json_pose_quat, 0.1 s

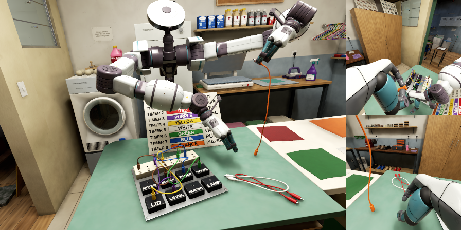R 716 201 82, 0 50 -87, 100 -1 0, 17, tips 21 32 153, 23 84 155, 9 55 92. L 699 300 442, -27 -48 -84, -87 50 -1, 0, tips 24 -43 133, 28 -69 136, 9 -56 78. Base. Camera 1442 -127 536, -93 8 -35, 11 99 -7
{"right": {"position": [0.716, 0.201, 0.082], "rotation": [0.182, -0.688, -0.679, -0.181], "gripper": 0.017, "thumb": [0.021, 0.032, 0.153], "index": [0.023, 0.084, 0.155], "middle": [0.009, 0.055, 0.092]}, "left": {"position": [0.699, 0.300, 0.442], "rotation": [0.246, 0.478, -0.830, 0.147], "gripper": 0.000, "thumb": [0.024, -0.043, 0.133], "index": [0.028, -0.069, 0.136], "middle": [0.009, -0.056, 0.078]}, "base": [0.000, 0.000, 0.000]}

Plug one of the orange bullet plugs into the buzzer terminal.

{"right": {"position": [0.717, 0.203, 0.081], "rotation": [0.185, -0.682, -0.684, -0.178], "index": [0.023, 0.085, 0.154]}, "left": {"thumb": [0.025, -0.051, 0.130], "index": [0.029, -0.061, 0.132]}}
